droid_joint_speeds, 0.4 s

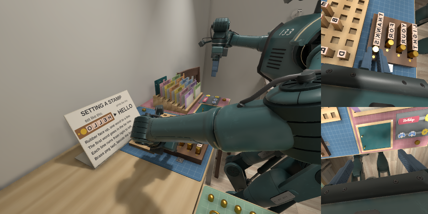R joints 94 40 -77 126 102 -101 88, 330 -119 232, 0 0 -100, 0 -100 0, 110. L joints 69 67 -95 85 -45 64 -99, 429 281 37, -7 -72 -69, -99 10 0, 13. Torso joints 381. Base. Camera 281 717 387, 35 -84 -40, -92 -38 -1

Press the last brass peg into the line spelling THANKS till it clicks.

[0.00, 0.00, 0.00, 0.01, 0.00, 0.00, 0.01, 0.00, 0.03, 0.03, 0.01, 0.04, -0.01, 0.02, 0.04, 1.00, 0.000, 0.000, 0.000, 0.000]
